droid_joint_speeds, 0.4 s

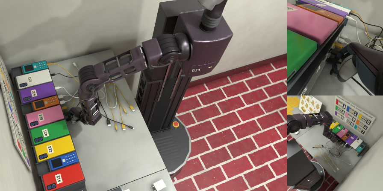R joints -7 73 -77 80 50 -52 -140, 1 -548 18, 5 -42 -90, -100 -9 -1, 0, tips 14 34 90, 17 41 91, 5 38 52, -9 35 47, -18 35 43. Torso joints 840. Base. Camera 743 -591 1450, -47 26 -84, 31 94 12

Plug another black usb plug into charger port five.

[0.00, 0.00, 0.00, 0.03, -0.03, -0.02, 0.04, 1.00, -0.002, -0.017, 0.005, -0.002, 0.022, 0.008, -0.001, 0.001, 0.008, 0.000, 0.000, 0.008, -0.001, 0.000, 0.004, 0.000, 0.000, 0.000, 0.000]
